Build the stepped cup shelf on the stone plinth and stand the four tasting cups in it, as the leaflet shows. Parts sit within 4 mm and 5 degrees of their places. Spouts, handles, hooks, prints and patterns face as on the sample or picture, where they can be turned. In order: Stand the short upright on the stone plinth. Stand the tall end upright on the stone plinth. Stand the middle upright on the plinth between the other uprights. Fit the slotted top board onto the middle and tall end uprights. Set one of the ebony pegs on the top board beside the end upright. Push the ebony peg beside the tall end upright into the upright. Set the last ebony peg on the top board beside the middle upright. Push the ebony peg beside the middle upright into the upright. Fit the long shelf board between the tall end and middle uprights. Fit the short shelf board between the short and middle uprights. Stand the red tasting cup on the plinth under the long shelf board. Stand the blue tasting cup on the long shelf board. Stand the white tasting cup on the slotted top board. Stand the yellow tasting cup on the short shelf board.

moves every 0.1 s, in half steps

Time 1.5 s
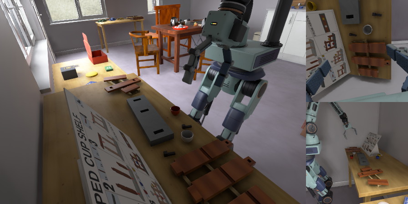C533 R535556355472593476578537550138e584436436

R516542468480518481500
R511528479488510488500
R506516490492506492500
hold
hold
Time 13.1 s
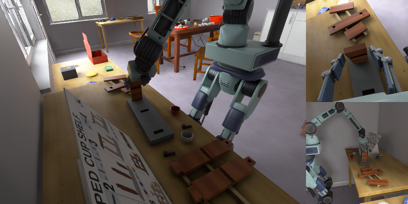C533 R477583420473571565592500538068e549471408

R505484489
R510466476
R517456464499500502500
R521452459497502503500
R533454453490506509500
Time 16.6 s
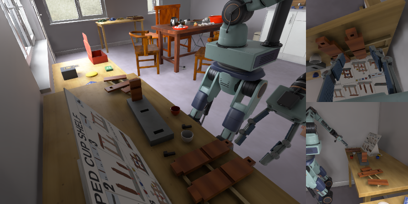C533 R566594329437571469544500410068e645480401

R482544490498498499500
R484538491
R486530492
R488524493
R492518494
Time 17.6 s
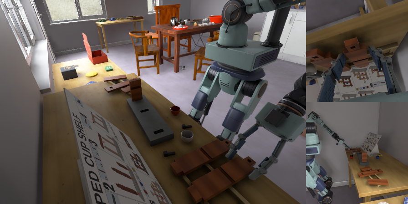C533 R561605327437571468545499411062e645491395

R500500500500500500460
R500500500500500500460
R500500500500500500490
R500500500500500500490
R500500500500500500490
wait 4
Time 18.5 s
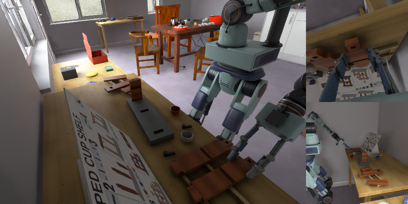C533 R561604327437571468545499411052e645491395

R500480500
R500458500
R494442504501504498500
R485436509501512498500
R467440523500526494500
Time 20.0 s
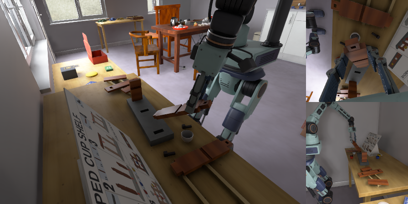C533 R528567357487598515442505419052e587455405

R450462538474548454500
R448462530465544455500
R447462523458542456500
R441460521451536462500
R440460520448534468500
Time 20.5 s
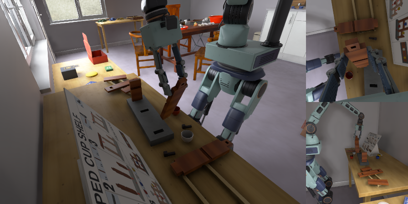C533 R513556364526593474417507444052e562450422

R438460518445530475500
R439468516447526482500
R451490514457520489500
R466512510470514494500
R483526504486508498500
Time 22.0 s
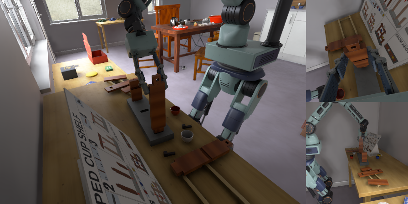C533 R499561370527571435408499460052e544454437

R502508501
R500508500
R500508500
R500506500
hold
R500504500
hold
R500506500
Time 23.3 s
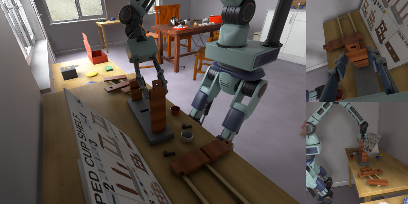C533 R499566370527570434408499460052e541456436

R501518498
R502518501
hold
hold
R503510499502500501510
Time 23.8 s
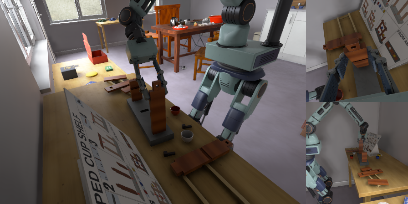C533 R499566370528570434408499460052e541457436

R503504499
R503502499
hold
hold
hold
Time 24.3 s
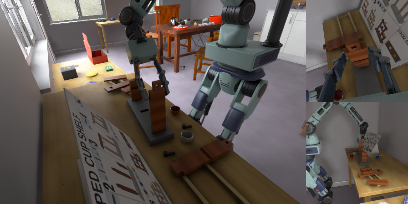C533 R499566370527571435408499460062e541456436

hold
hold
R500484496507500503500
R502468490517500507500
R507456483526500511500
R507456483530500510500
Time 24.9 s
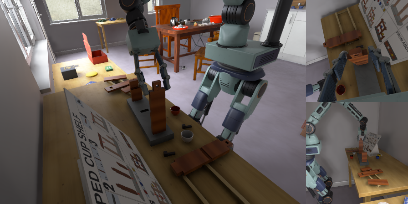C533 R500559368523581446408500460062e549452433

R505466487524500510500
R503478493515500506500
R502488496507500503500
hold
hold
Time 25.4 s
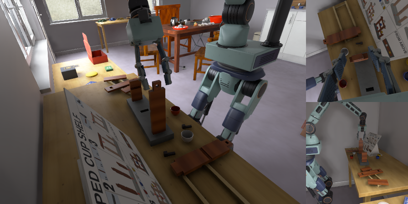C533 R501555366520587454408500460062e555449430

hold
R500500500500500500470
hold
hold
hold
hold
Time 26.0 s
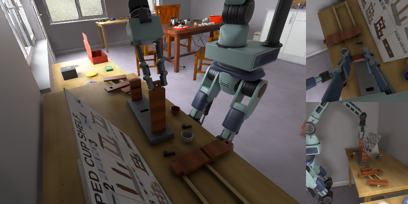C533 R501555366520587454408500461032e555449430

hold
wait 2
R499508502
R499514502
R500516500
R501516498
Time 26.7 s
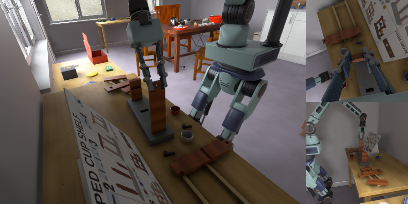C533 R501556366520587454408500460032e555449430

R502522501
R500528500
hold
hold
R500532500
R500534500
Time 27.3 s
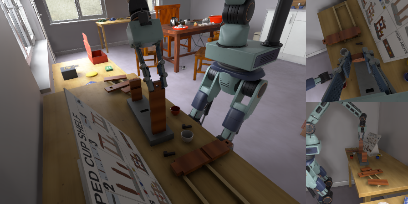C533 R501556366520586453408500460032e554449430

R500536500
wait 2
R501522498503500499505
R501512498
R503504499
R503498499
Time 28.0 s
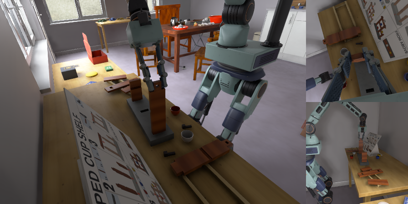C533 R501556366520586454408500460032e555449430

R500496500
hold
hold
R500500500
hold
hold
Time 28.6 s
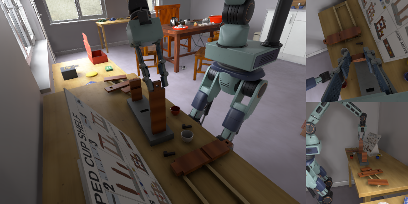C533 R501555366520586454408501460037e555449430

R500480500500500500530
R503460499499498502500
R517462496496492514500
R532482492495484528500
R551512487495472543500
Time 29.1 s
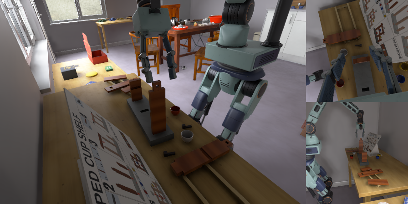C533 R505549365511588453413486453067e562444434

R563536483495464554500
R570548483497462559500
R567546485500464558500
R557538489503470549500
R541528491504476538500
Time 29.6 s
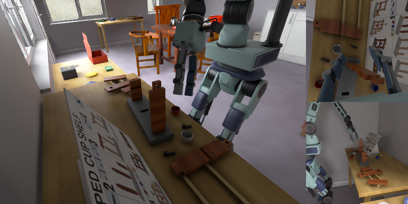C533 R523560360483586452450450430067e575437440

R536526491505478535500
R540532493508478538500
R555540488513474547500
R563542483516468556500
R574546479520466560500
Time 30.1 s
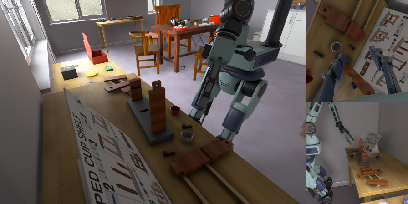C533 R537570357458578453494446416067e572439436

R571546480523468559500
R568544483527472559500
R567544485530474558500
R568544483533476557500
R559544483533480551500
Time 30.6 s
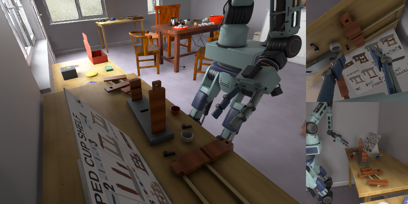C533 R556583352432561459538481409067e584455405

R543544485529486540500
R521540487519490527500
R500534489508494512500
R490524494501498503500
R493510497
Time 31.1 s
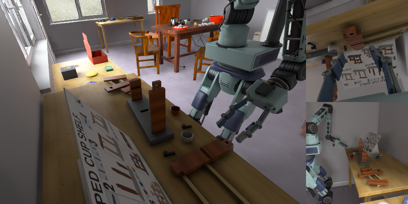C533 R559592349424553462545500411067e593470391

hold
R500500500
hold
hold
R493514497
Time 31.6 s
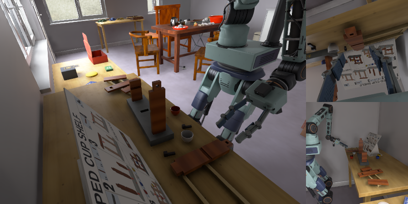C533 R559592349424553461545499411067e593470391

R486528492
R479538489
R477542488
R480536490
R484528491
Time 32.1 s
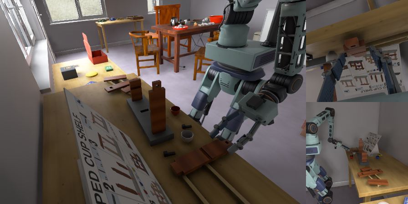C533 R554602347424553462545499411067e591479386

R486520492
R487514495
R493508497
hold
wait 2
R502500501500500500460
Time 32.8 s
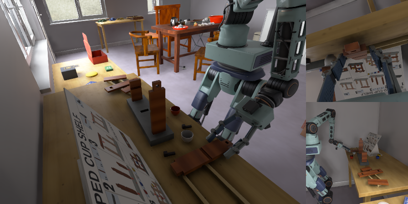C533 R551605346424553462545499411067e589482385

R500500500500500500460
R500500500500500500460
R500500500500500500460
R500500500500500500490
R500500500500500500490
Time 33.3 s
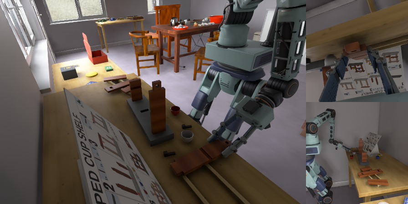C533 R551605346424553462545499411052e589482385

R500500500500500500490
hold
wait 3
R500480500
R500458500
R498442499501500498500
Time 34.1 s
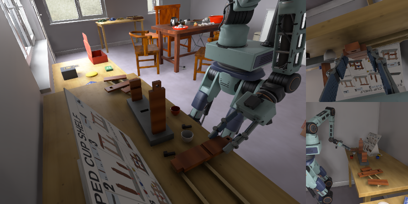C533 R552599346425554461545499411052e589478387

R491436496504496495500
R473434491512488486500
R457434489519478475500
R447442502518462468500
R448452520516448468500
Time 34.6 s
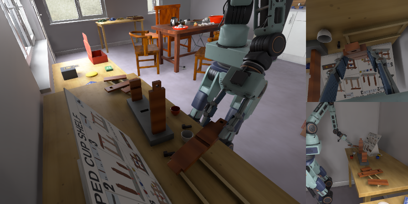C533 R542582345448572455565499424052e578453408

R452454538518442468500
R458448550520442474500
R464442561523444481500
R469438569525446491500
R472436573526448496500
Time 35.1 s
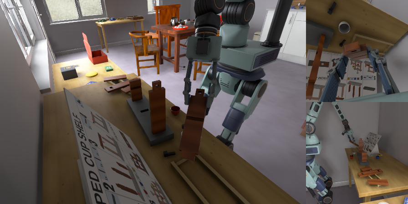C533 R532566361489589456594496467052e567439440

R474436574527450498500
R469438576530450500500
R465442579535452504500
R463450580539458510500
R455456581542460513500
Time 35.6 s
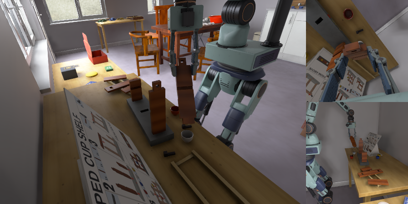C533 R523551383500599485599502510052e572435450

R445466575546464515500
R430474564550468514500
R414488546552476515500
R399500529550482514500
R394510516548486514500
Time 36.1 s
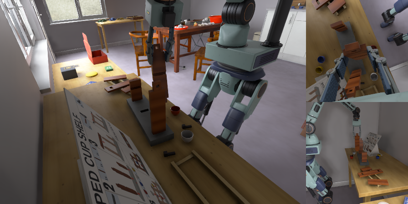C533 R501546398487594530594501535052e563441440

R402520507542490513500
R426532500531494513500
R454542496518496508500
R478542495509496504500
R493534497
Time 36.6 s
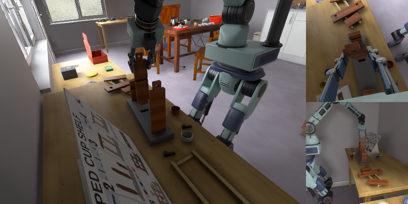C533 R486555399480585549592499539052e551454425

R499518497499500502500
hold
R501502498
hold
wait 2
R503510493
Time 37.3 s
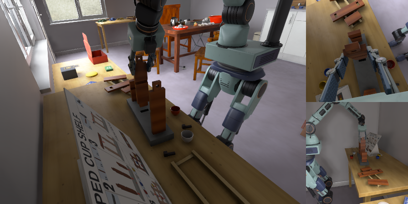C533 R486556399480585549592499539052e551455424

R507520488
R505522487
R502518494
R501512498
R500508500
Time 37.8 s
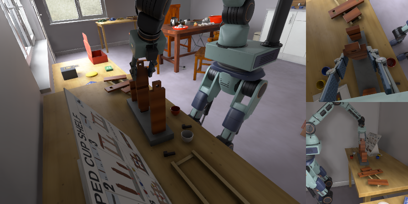C533 R487561397480585549592499539052e550458422

R500506500
R500508500
hold
hold
hold
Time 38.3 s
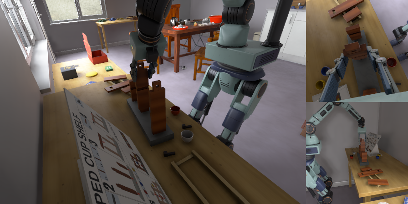C533 R487562397480585549592500539052e549458421

R500510500
R500518500
R500522500
R500524500
R500526500498500499500
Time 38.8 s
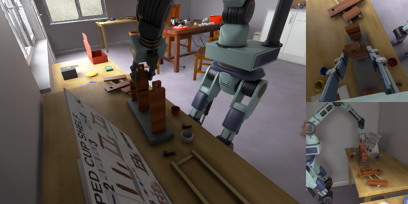C533 R487565397479584549592500539052e549459421

R500524500
R500518500
hold
hold
R499508502498500499510
